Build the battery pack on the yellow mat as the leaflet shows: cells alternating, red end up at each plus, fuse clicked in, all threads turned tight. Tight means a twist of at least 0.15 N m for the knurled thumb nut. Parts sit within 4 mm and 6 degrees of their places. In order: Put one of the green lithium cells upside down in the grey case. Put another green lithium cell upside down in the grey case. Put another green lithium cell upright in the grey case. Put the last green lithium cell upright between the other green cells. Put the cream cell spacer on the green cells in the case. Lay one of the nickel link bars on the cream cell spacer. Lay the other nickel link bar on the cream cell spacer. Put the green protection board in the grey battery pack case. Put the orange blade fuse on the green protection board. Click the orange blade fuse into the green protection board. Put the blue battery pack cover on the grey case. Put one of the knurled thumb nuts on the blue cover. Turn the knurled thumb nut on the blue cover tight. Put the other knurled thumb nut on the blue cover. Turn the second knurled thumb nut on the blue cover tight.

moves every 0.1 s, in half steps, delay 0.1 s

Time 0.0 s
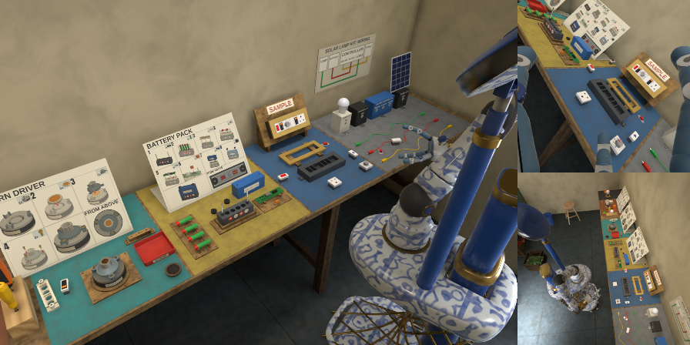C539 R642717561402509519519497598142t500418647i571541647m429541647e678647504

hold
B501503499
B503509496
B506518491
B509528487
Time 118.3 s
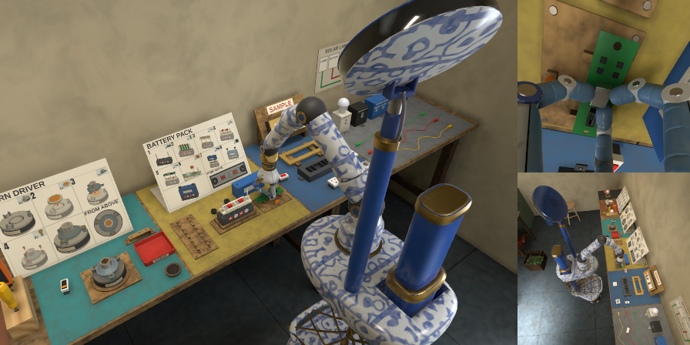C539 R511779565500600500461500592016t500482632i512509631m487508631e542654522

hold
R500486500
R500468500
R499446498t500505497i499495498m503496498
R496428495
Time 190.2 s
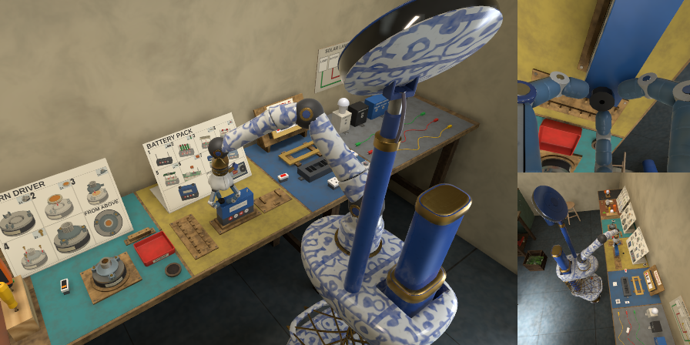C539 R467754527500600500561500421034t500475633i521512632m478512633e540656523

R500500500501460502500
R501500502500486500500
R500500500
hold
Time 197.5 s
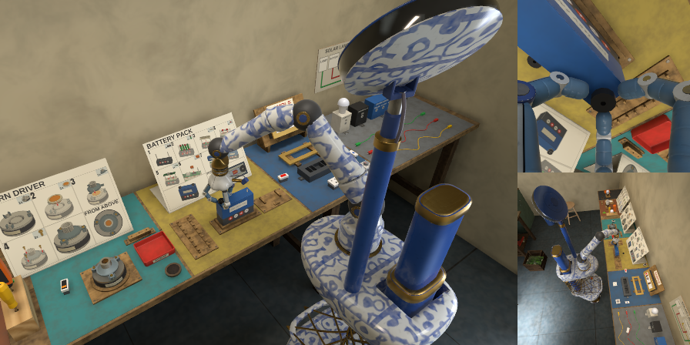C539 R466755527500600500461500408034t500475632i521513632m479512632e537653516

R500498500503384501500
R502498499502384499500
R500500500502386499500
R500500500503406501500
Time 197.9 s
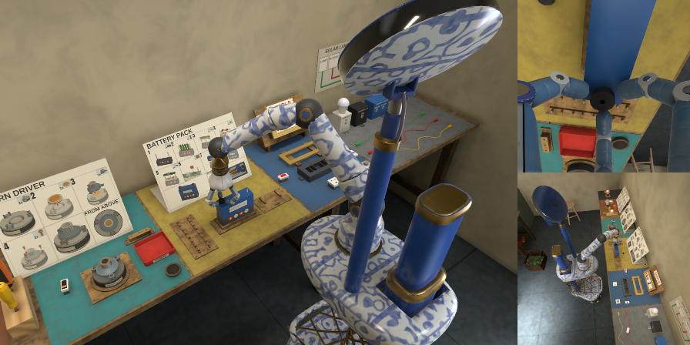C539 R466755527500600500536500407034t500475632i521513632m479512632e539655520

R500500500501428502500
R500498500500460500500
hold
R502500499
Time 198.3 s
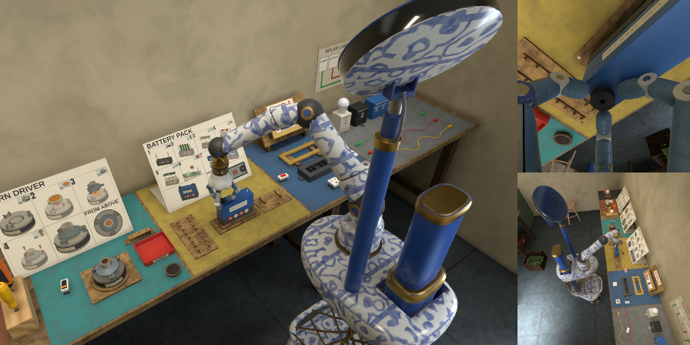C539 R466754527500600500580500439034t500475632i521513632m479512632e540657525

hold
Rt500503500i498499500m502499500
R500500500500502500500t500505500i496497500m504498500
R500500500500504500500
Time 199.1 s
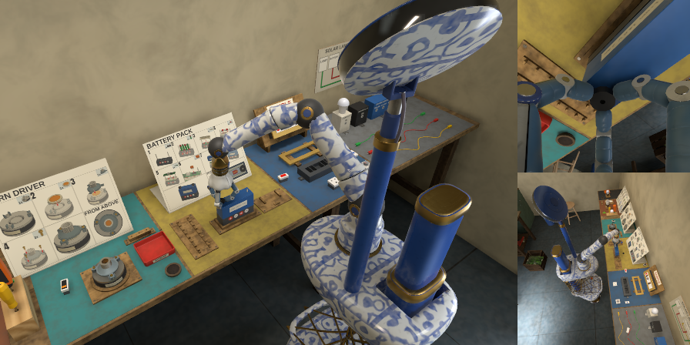C539 R466755527500600500573500432023t500478632i516509633m484510633e540657523

R500500500498576501500t500503499i497499498m503498498
R500500500497600499500t500505498i495498496m505497496
R500500500497610499500t500506497i493496495m507495495
R499500503497612499500
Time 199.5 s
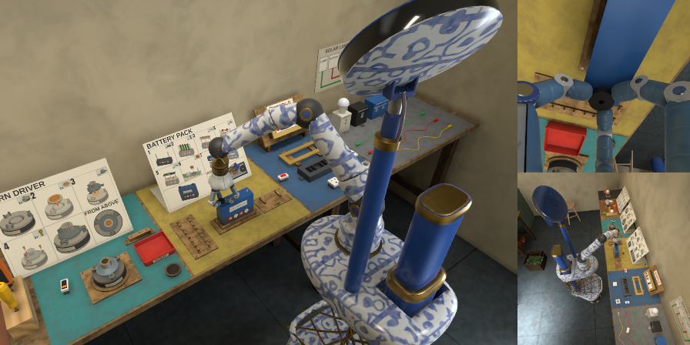C539 R466755526500600500520500402021t500479632i515508632m485510632e539654518

R501500502497614499500
R501500502497612499500i494497497
R503500501497614499500
R503500501499614498500m505493496
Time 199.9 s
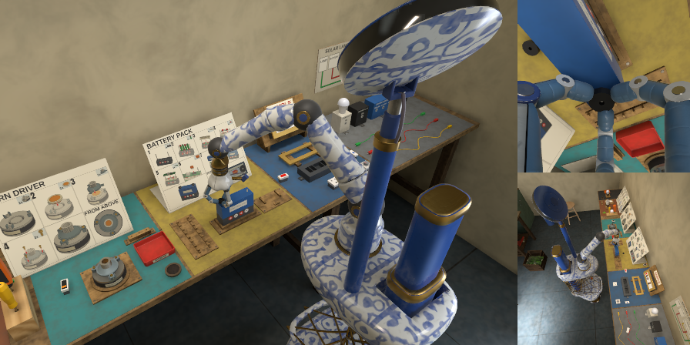C539 R466755526500600500440500420021t500480631i515508632m486511632e536652512

R503500503499614498500
R503502503498614501500
R503502503498612501500
R503502503497612499500
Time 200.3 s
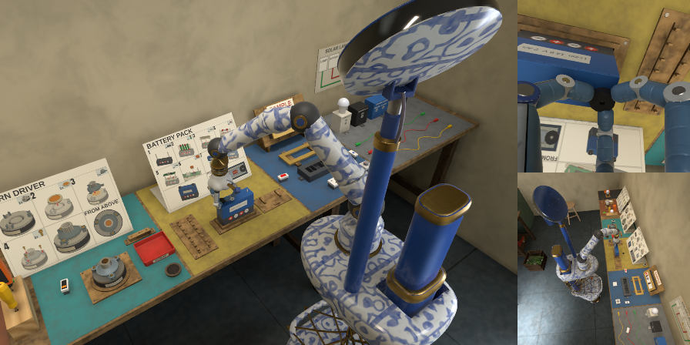C539 R466755526500600500402500482021t500480631i515509632m485511632e534651507

R503502501497612499500
R504502501497614499500
R505502502498614501500
R503502503498614501500
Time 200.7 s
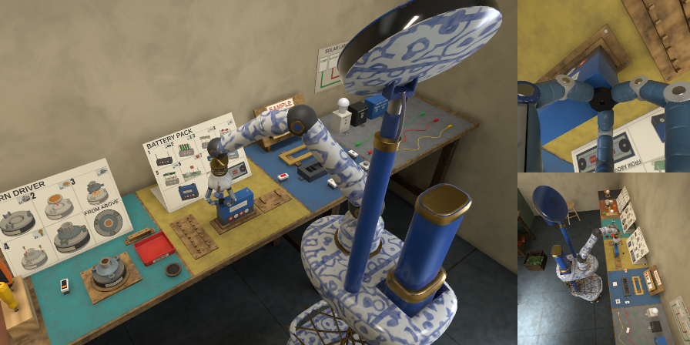C539 R466755527500600500428500569020t500480631i515508632m486510632e532650500

R503502503497614499500
R504502501497612499500
R504502501497612499500
R503504501498612501500
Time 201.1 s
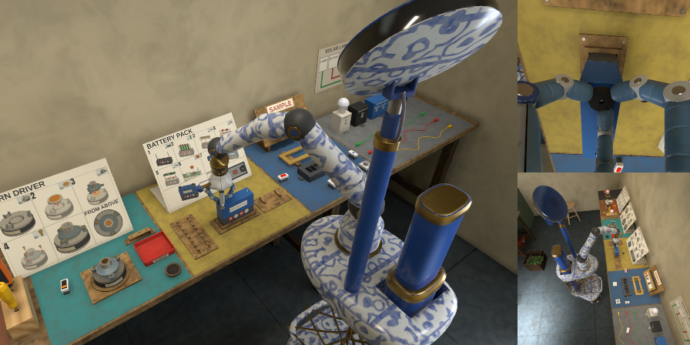C539 R466755527500600500494500600020t500479632i515508632m486510632e530650496

R503504501500612500500
R502502499499612498500
R502504499497612499500
R500504500497610499500
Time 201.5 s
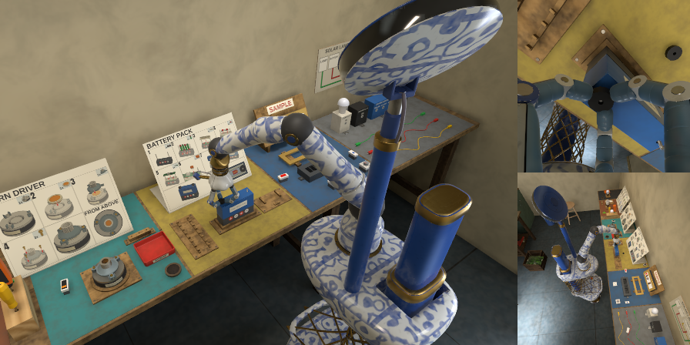C539 R466754527500600500578500563020t500479632i515507632m486510632e527651489

R500504500499594498500
R500504500500572500500i495499497m504495497
R500504500500540500500
hold
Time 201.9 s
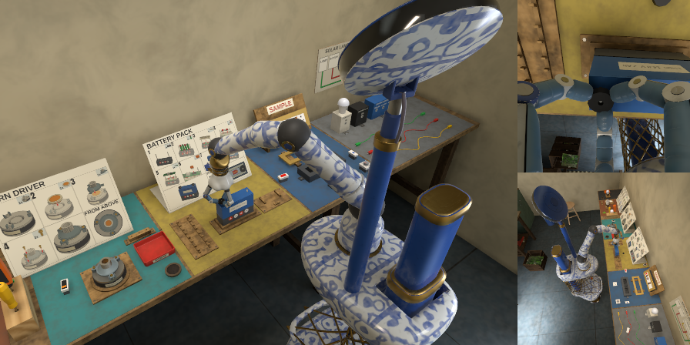C539 R466754527499600500600501505020t500479632i514508631m485510632e525653485

hold
hold
R500500500500500500500
hold
hold
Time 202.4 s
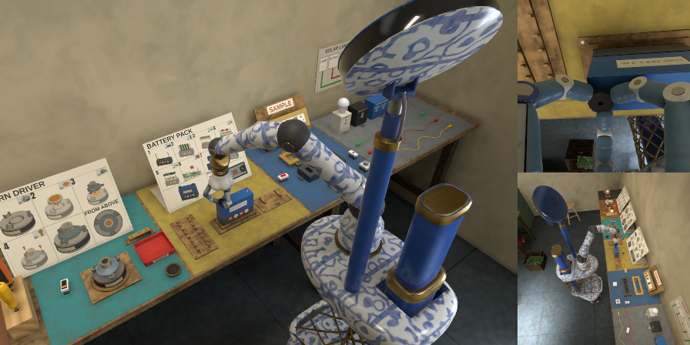C539 R466754527499600500600501502020t500479632i514508631m485510632e525653485

hold
R500502500500488500500t500503499i497498499m503496499
R501504502502470499500t500501500i499500500m501499500
R501504502502434499500t500499500i501500500m500501500
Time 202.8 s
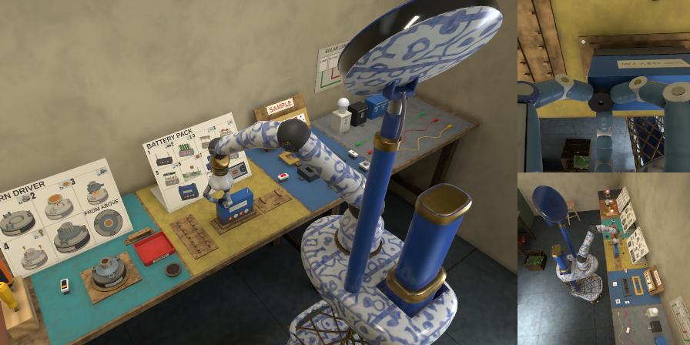C539 R466754527499600500600501508021t500479632i514508632m484509632e525652485

R500502500502402499500t500498500i501501500m499501500
R500502500500386500500t500498500i502501500m499502500
R500500500500382500500t500497500i503501500m498502500
R500498500503382501500t500497499i504501499m497502499
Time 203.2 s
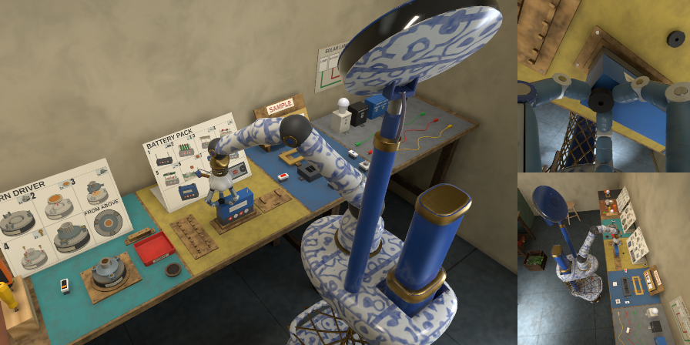C539 R466755527500600500569500573025t500477632i516510632m483511632e527652490

R500498500503384501500
R501498497502384499500t500500501i504502500m497501500
R500498500502384499500t500501501i503502501
R500498500500384500500m498500501
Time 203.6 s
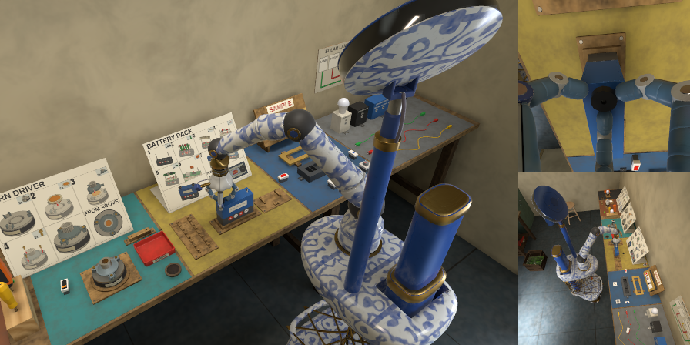C539 R466755527500600501478499597032t500475632i520512631m480512632e530650497

R500498500500384500500i501501501
R500498500503384501500
R500498500503384501500
R502500499502382499500
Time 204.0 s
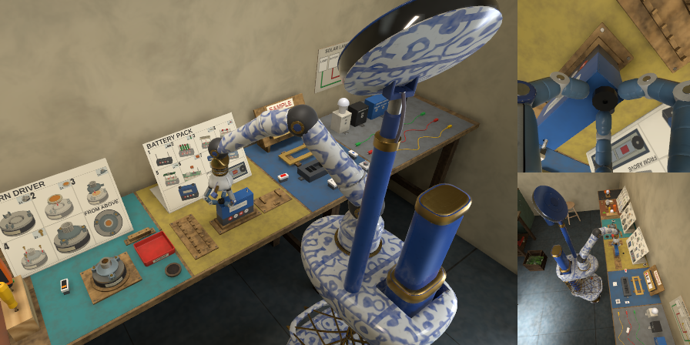C539 R466755527500600501416499555033t500475632i521513632m479512632e532650502

R500500500502384499500
R500498500502384499500
R500498500502384499500
R500500500502384499500
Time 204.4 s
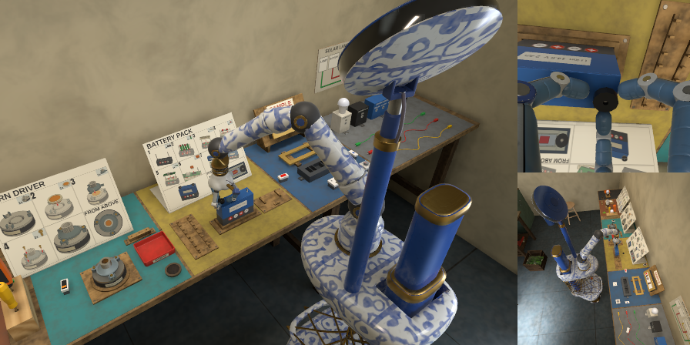C539 R466755527500600501408500461033t500475632i521513632m479512632e535651509

R500500500500384500500
R502498499500382500500
R500498500503384501500
R500500500503384501500
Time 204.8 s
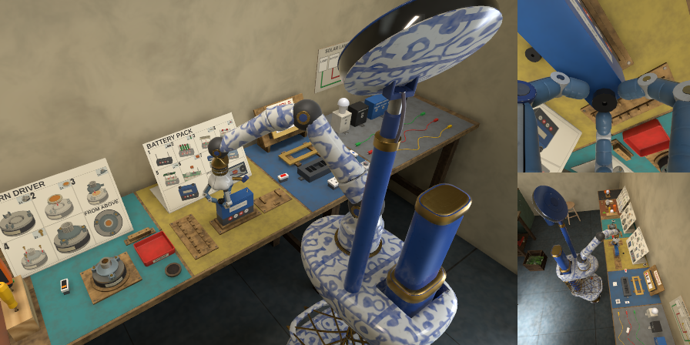C539 R466755527500600500471500404033t500475632i521513632m479512632e538653516

R500500500503384501500
R500498500503384501500
R502498499503386501500
R500500500502404499500
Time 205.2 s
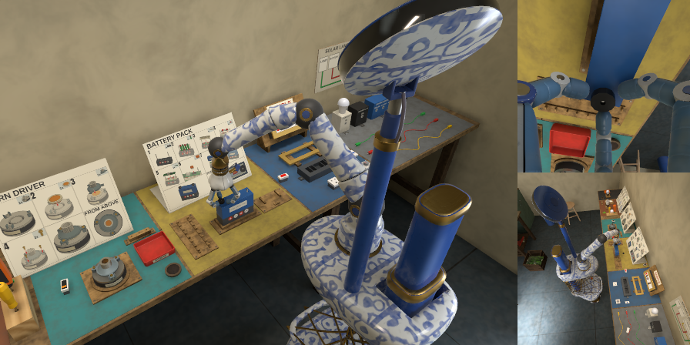C539 R466755527500600500554500416033t500475632i521513632m479512632e540656522

R500500500502428499500
R500500500500460500500
hold
hold
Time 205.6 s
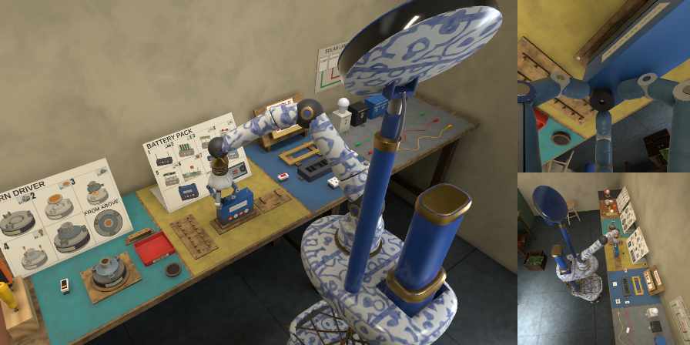C539 R466755527500600500580500439033t500475632i521513632m479512632e540657525

hold
R500500500500502500500t500505500i496497500m504498500
R500500500500506500500
R500498500500510500500t500505500m504498500
R502498499500514500500t500503500i496498500m504498500
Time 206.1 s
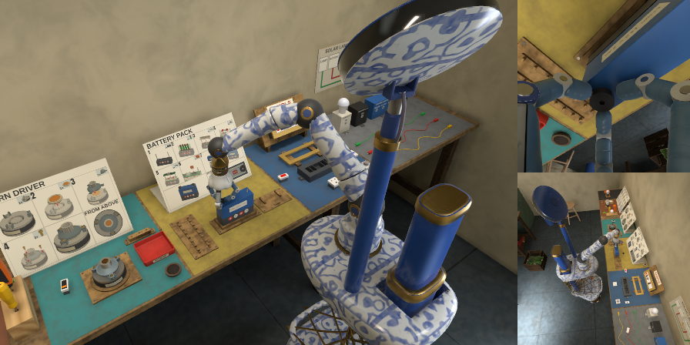C539 R466755527500600500578500437026t500479632i518510632m482511632e540657524

R502500499500530500500t500498500i496498500m499500500
R500500500498550501500m499500500
R500500500498578501500i496498500
R500500500498604501500t500503499i498499498m504498498
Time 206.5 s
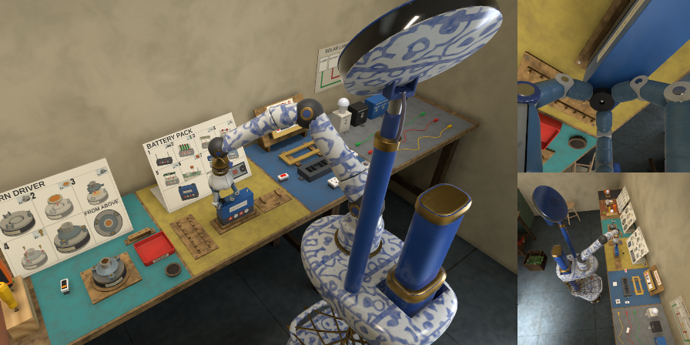C539 R467755527500600500556500417025t500478633i515508633m481511633e540655522

R499500498497614499500t500505498i495498497m507496497
R498500501497618499500t500506497i493497495m509494495
R498500501497618499500
R500500500497620499500
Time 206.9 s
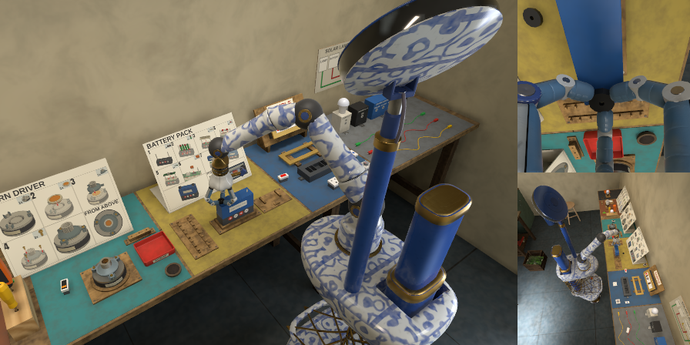C539 R466755527500600500474500403020t500481632i514507632m484511632e537653515

R501500502497620499500
R501500502497620499500
R501500502497618499500
R503500501497616499500
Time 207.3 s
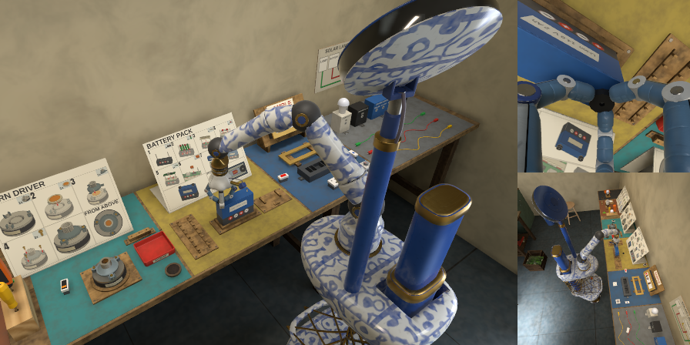C539 R466755526500600500408500460020t500481631i514507632m484512632e535651509

R503500501497616499500
R503502503497618499500
R501502504499620498500
R503502503499620498500
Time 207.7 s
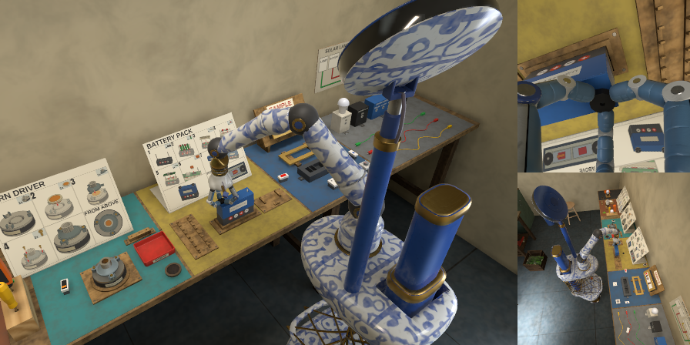C539 R466755526500600500411500545020t500481631i515507632m485512632e532651502

R503502503498618501500i492499496m504493497
R503502503498620501500
R504502501497618499500
R504502501497618499500
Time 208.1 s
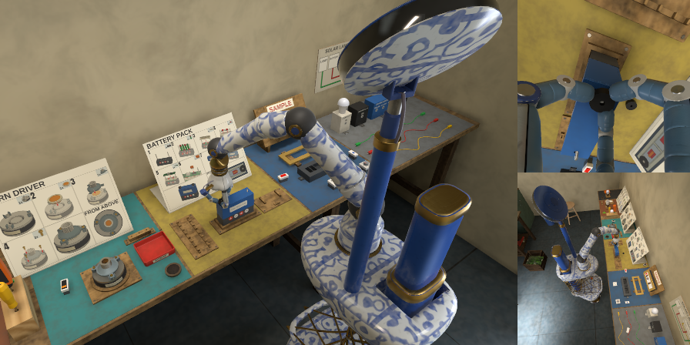C539 R466755527500600500468500595020t500481631i515506632m485511632e530650498

R503502501498618501500
R503502501500614500500
R502502499499586498500
R502502499499556498500i492500496m502492497
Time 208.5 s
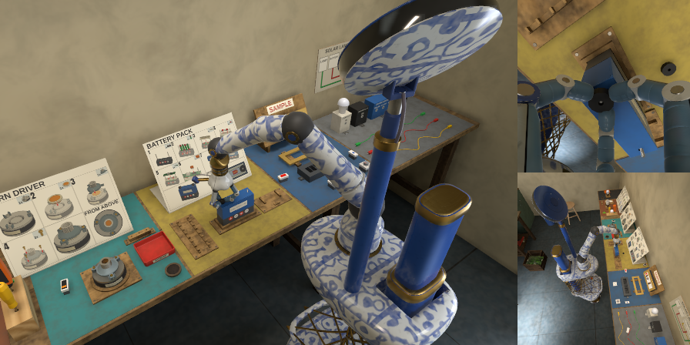C539 R466755527500600500559500581020t500480632i514506631m486512631e527651491

R502502499500542500500
R501502497500538500500i493501497m501490497
R499502498498540501500
R500500500500488500500
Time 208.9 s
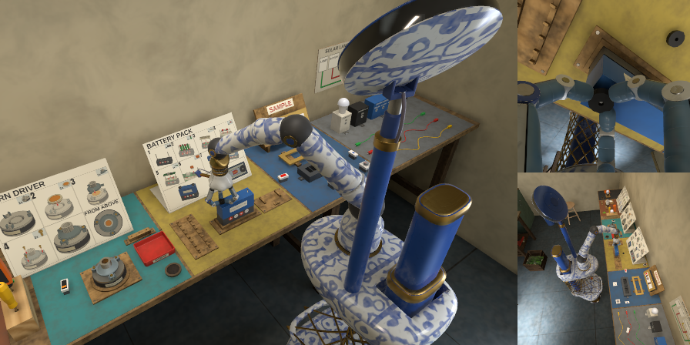C539 R466755527500600500581500558020t500480632i514506631m486512631e527652489

hold
hold
hold
hold
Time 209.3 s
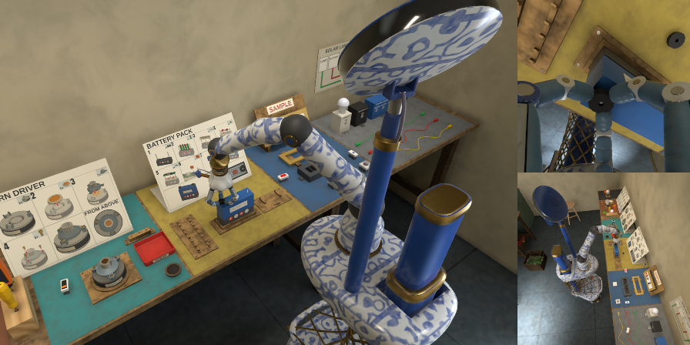C539 R466755527500600500576500565020t500480632i514507631m483510632e527651490

R500500500500502500500t500507497i491498496m507492495
R500502500500504500500t500513493i484493489m515488488
R500502500500514500500t500519487i477489480m523484479
R500500500500524500500m523483478
R502500499500530500500t500519487
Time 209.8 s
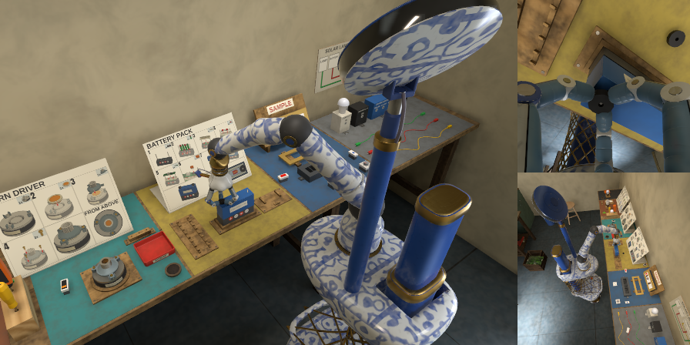C539 R466755527500600500580500560018t500481631i512506630m484510631e526652489

R502500499500532500500t500515490i482493486m519484483
R500500500500534500500t500514491i482495488m518484485
R500500500500532500500t500516489i480495485m520482482
R500500500500518500500t500518487i477494482m521480478
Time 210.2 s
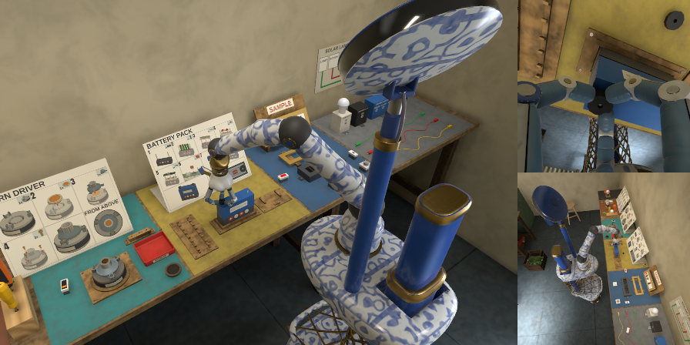C539 R466755527500600500591500542017t500482631i513503630m485512631e526652488

R499500498500506500500m520479479
Ri477496482m519478479
Ri477496483
R500498500500504500500
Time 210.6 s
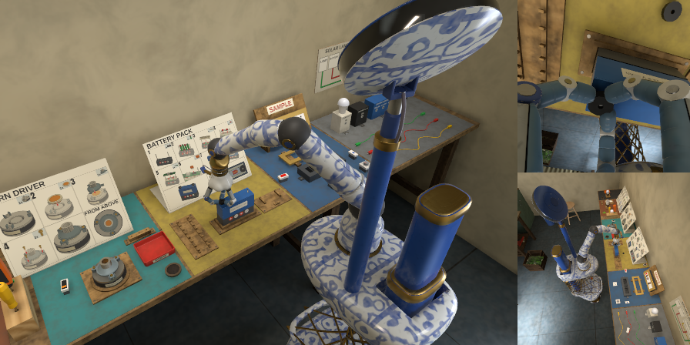C539 R466755527500600500594500535017t500482631i513503630m486513631e526652487

R500498500500516500500
R500500500500528500500i476497483m519477479
R500500500500534500500
R500500500500536500500m519476479
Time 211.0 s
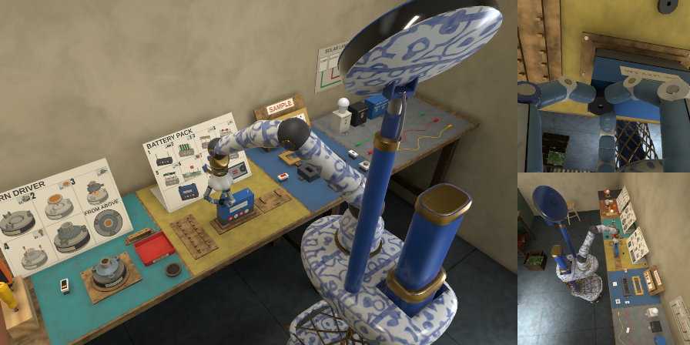C539 R466755527500600500598500518017t500482631i513503630m486513631e525653486

R500500500500536500500
R499500498500534500500
R499500498500522500500i476498483m518475478
hold
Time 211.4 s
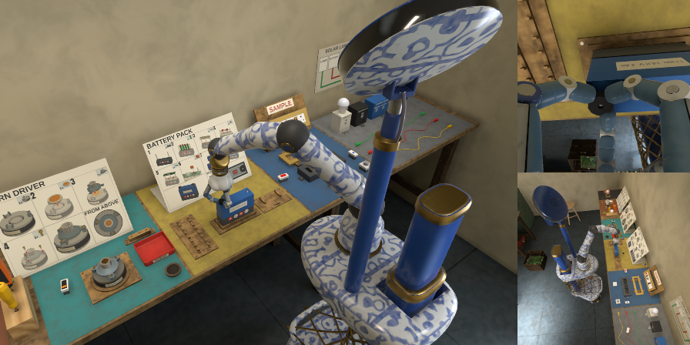C539 R466755527500600500600500497017t500482631i513503630m486513631e524653485

hold
Rt500514491i481496487m517480483
Rt500505497i493499497m506493496
Rt500499500i499500500m500500501
Rt500499500i500501500m499500500
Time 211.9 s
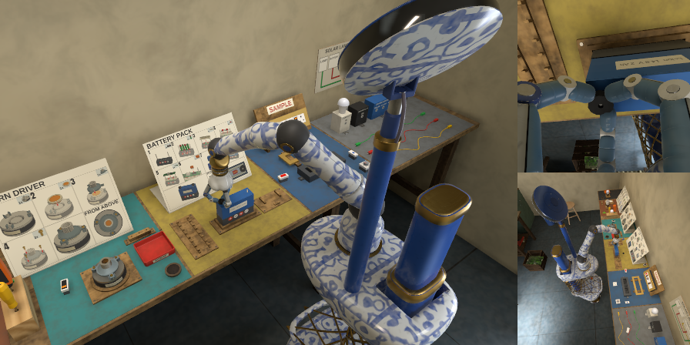C539 R466755527500600500600500496018t500481631i514503630m487514631e524653485

Rt500499499i500501499m498500499
Rt500498499i500502499m498500499
Rt500495500i505505500m494501500
Rt500494501i507508501m493500501
Rt500497501i508509502m494499501
